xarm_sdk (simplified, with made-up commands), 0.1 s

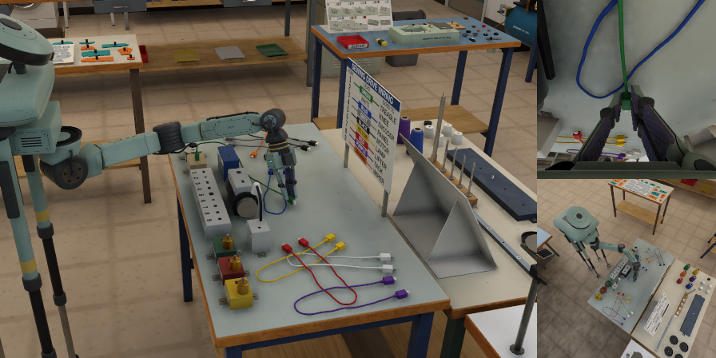R 914 -27 42, 16 -34 -93, 90 43 0, 14. Base. Camera 544 -1724 1060, 15 86 -49, 99 -17 1
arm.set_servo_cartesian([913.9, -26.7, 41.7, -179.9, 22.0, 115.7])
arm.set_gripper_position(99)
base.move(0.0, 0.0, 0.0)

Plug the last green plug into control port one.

arm.set_servo_cartesian([913.9, -26.7, 69.7, -179.9, 22.0, 115.7])
arm.set_gripper_position(56)
base.move(0.0, 0.1, 0.0)
